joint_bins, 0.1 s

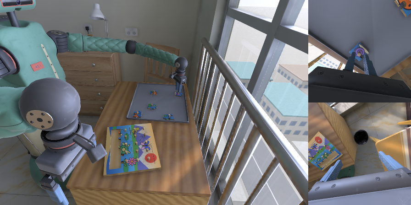R joints 107 63 -95 80 -84 101 -162, 828 -595 325, 0 0 -100, 0 -100 0, 110. L joints 77 43 -78 74 -101 90 69, 944 362 51, 0 0 -100, -63 78 0, 25. Torso joints 561. Base. Camera 1053 -780 702, -21 80 -56, 96 26 2

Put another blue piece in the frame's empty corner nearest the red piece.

128 128 128 128 128 128 128 255 128 128 128 128 128 128 128 60 128 128 128 128
